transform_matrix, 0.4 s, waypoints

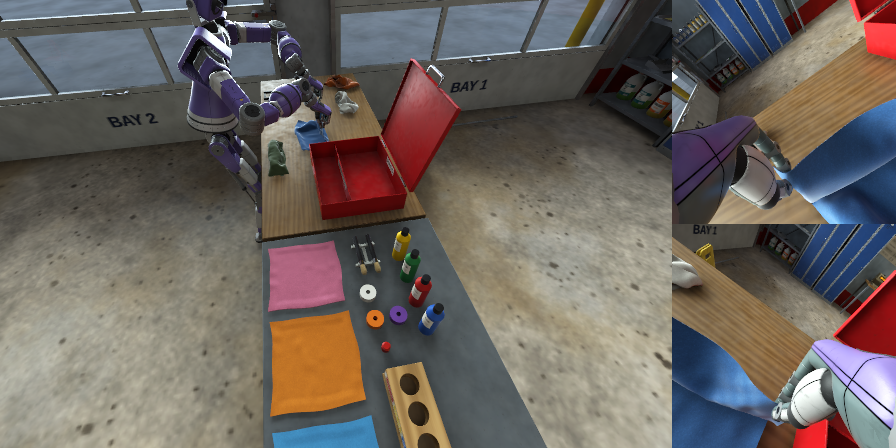R 465 -228 982, -7 0 -100, 100 0 -7, 0, tips 15 40 125, 17 50 125, 6 45 63, -10 43 56. L 466 17 984, -6 0 -100, -100 0 6, 0, tips 13 -43 122, 21 -51 124, 6 -45 63, -10 -43 56. Base. Camera 312 -1496 1734, 10 64 -76, 98 -18 -2
right matrix: 0.005 0.997 -0.071 0.465 1.000 -0.005 0.005 -0.228 0.004 -0.071 -0.997 0.982; gripper: 0.000; thumb: 0.015 0.040 0.125; index: 0.017 0.050 0.125; middle: 0.006 0.045 0.063; ring: -0.010 0.043 0.056
left matrix: -0.001 -0.998 -0.061 0.466 -1.000 0.001 -0.001 0.017 0.001 0.061 -0.998 0.984; gripper: 0.000; thumb: 0.013 -0.043 0.122; index: 0.021 -0.051 0.124; middle: 0.006 -0.045 0.063; ring: -0.010 -0.043 0.056
base: 0.000 0.000 0.000

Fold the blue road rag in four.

right matrix: 0.006 0.998 -0.057 0.433 1.000 -0.006 0.003 -0.227 0.003 -0.057 -0.998 0.965; thumb: 0.017 0.063 0.115; index: 0.021 0.029 0.116; middle: 0.006 0.044 0.063
left matrix: -0.001 -0.998 -0.056 0.434 -1.000 0.001 -0.001 0.018 0.001 0.056 -0.998 0.966; thumb: 0.017 -0.056 0.116; index: 0.020 -0.037 0.117; ring: -0.010 -0.042 0.056
